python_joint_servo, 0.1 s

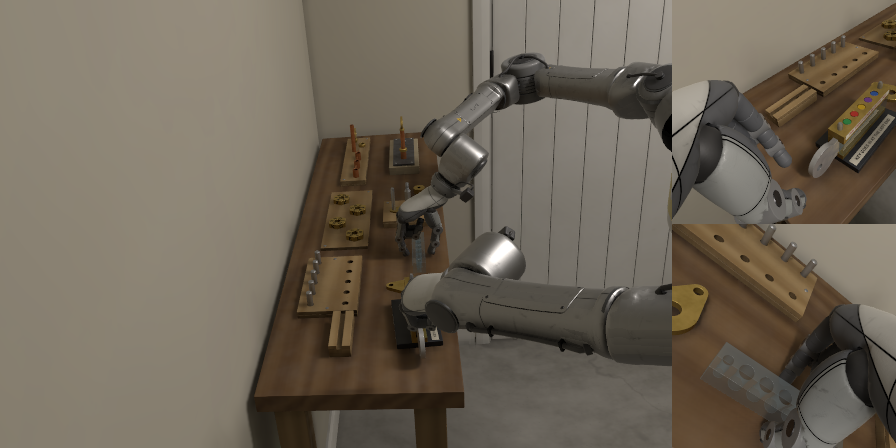R joints 58 69 -63 114 -131 66 -115, 589 -245 19, 0 0 -100, 100 0 0, 23, tips 14 23 134, 16 78 136, 7 47 80, -11 43 71. L joints 75 82 -83 110 -75 31 -159, 558 188 137, -16 -38 -91, -92 39 0, 12, tips 15 -31 134, 16 -71 136, 7 -47 80, -11 -44 71. Torso joints 696. Base. Camera 579 1118 810, 12 -88 -46, -99 -8 -10
right.servo_j([1.012, 1.203, -1.094, 1.984, -2.287, 1.145, -2.007])
right.gripper.move(0.023)
right.move_thumb(0.014, 0.023, 0.134)
right.move_index(0.016, 0.078, 0.136)
right.move_middle(0.007, 0.047, 0.080)
right.move_ring(-0.011, 0.043, 0.071)
left.servo_j([1.310, 1.424, -1.447, 1.916, -1.302, 0.546, -2.777])
left.gripper.move(0.012)
left.move_thumb(0.015, -0.031, 0.134)
left.move_index(0.016, -0.071, 0.136)
left.move_middle(0.007, -0.047, 0.080)
left.move_ring(-0.011, -0.044, 0.071)
torso.move(0.696)
base.move(0.000, 0.000, 0.000)

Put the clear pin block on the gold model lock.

right.servo_j([1.013, 1.204, -1.094, 1.985, -2.287, 1.146, -2.007])
right.gripper.move(0.020)
right.move_thumb(0.014, 0.025, 0.134)
right.move_index(0.016, 0.074, 0.136)
right.move_middle(0.006, 0.047, 0.080)
right.move_ring(-0.011, 0.044, 0.070)
left.move_thumb(0.015, -0.030, 0.134)
left.move_index(0.016, -0.070, 0.135)
left.move_ring(-0.011, -0.044, 0.070)
